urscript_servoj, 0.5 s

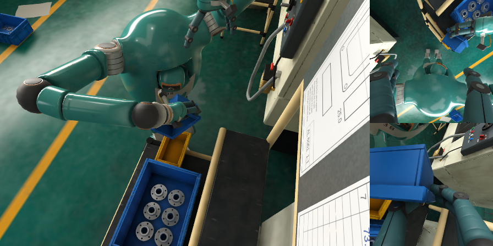R joints 121 78 -91 112 -26 58 139, 383 -60 290, -21 71 -67, 19 70 69, 4, tips 0 -12 145, 12 4 145, -12 12 147. L joints 159 50 -83 79 -36 113 -15, 302 40 514, 0 0 -100, 0 -100 0, 126, tips 0 75 145, 12 -74 147, -12 -74 147. Torso joints 457. Camera 785 -300 956, -47 25 -84, 47 88 0
servoj([2.1167, 1.3601, -1.5955, 1.9539, -0.4533, 1.0054, 2.4180]) # right
rq_move(248) # right
set_thumb([0.000, -0.012, 0.145]) # right
set_index([0.012, 0.004, 0.145]) # right
set_middle([-0.012, 0.012, 0.147]) # right
servoj([2.7715, 0.8639, -1.4479, 1.3838, -0.6311, 1.9635, -0.2596]) # left
rq_move(0) # left
set_thumb([0.000, 0.075, 0.145]) # left
set_index([0.012, -0.074, 0.147]) # left
set_middle([-0.012, -0.074, 0.147]) # left
set_torso([0.457])

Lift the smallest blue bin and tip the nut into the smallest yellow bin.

servoj([2.0657, 1.3562, -1.6049, 1.9648, -0.4128, 0.9894, 2.4161]) # right
rq_move(255) # right
set_thumb([0.000, 0.014, 0.130]) # right
set_index([0.012, -0.011, 0.137]) # right
set_middle([-0.012, -0.010, 0.135]) # right
